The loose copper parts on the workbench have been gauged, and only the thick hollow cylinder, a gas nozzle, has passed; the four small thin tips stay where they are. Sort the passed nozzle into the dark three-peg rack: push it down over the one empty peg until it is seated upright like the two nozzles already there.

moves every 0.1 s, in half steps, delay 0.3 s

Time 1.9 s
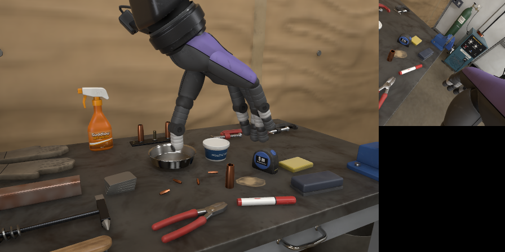C516 R509529336500600500591500541093t515490622i521603619m504605623r487605619l472601598e410476335

hold
B504500500
B515500500
B530500500
B544500500
B554500500
B560500501
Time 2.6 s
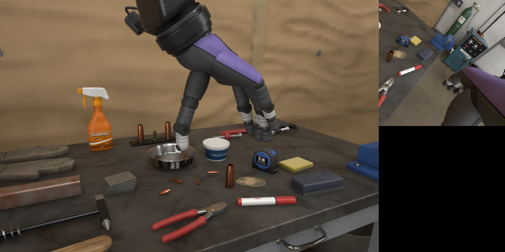C516 R514529338500600500591500541093t515490622i521603619m504605623r487605619l472601598e415476337

B562500501
B560500500
B553500500
B543500500
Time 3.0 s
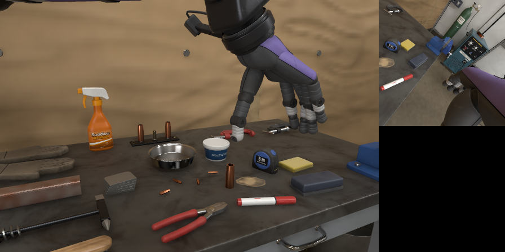C516 R537529349500600500591500541093t515490622i521603619m504605623r487605619l472601598e437476347

B530500500
B515500500
hold
hold
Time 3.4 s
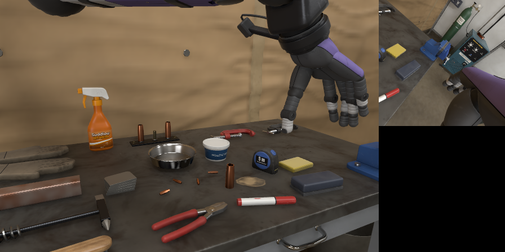C516 R553529356500600500591500541093t515490622i521603619m504605623r487605619l472601598e452476354

hold
hold
hold
hold
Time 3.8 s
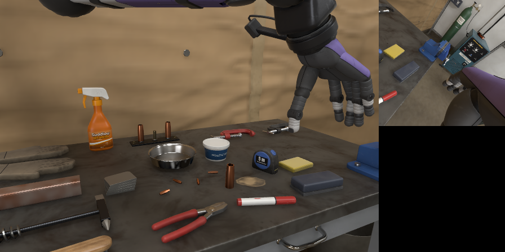C516 R555529357500600500591500541093t515490622i521603619m504605623r487605619l472601598e455476355

Rr500497501
Ri501500500m501500500r500478503l501490505
Ri502500500m502500500r501450493l503466506
Ri502500500r503435467l507442491
Rr503454460l508447472
Rr502478467
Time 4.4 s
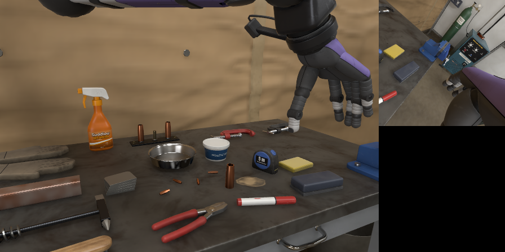C516 R555529357500600500591500541093t515490622i522603619m505605623r487591622l472595602e455476355

Rr501495489l504488479
Rr501499497
R498500504t500506500i500495502m500494500r501499497l502498494
R489502517500498500500t500512500i500489503m500488500
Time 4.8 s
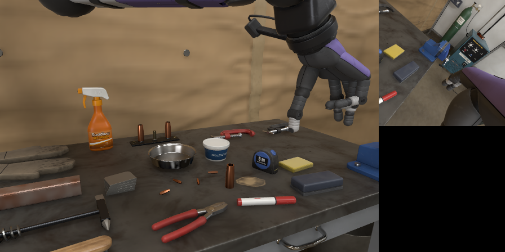C516 R555529357500600500591500541093t515490622i523603619m506605623r491533582l479535579e455476355

R479506534500496500500t500512500m500488500
R465512552500494500500t500511500i500491502m500488500
R459516565500490500500t500512500i500490501m500488500
R449524580500486500500t500510500i500483501m501488500
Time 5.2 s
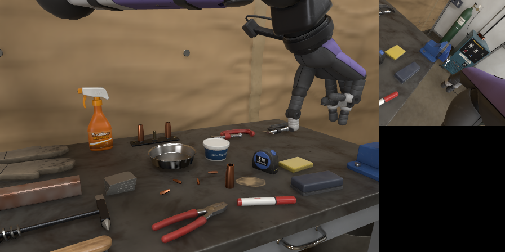C516 R553529360500600500591500542079t515500622i523594622m506595623r492531579l481532571e453479357

R444530586500484500500t500507500m501488500
R440538591502484501500t500505500i500496500m500495500
R443544588502484501500t500505500i500497500m500495500
R445548584500484500500t500506500m500498500
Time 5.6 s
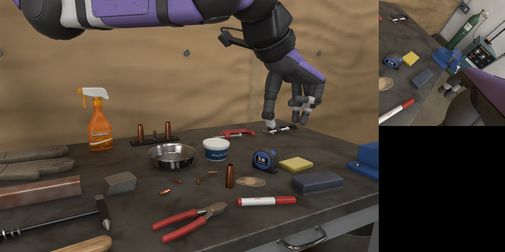C516 R545533373501600499587500549054t515512622i523580623m506582623r492531579l481532571e448484362

R447552581500486500500t500502499i500494499m500495499r500500498l501500499
R450558574500486500500t500496500i500499500m500499500r500500499l501500500
R457560564502486501500t500499500i500499500m500499500
R468556547502490501500t501514497i500494499m500494498r500499497l501500499
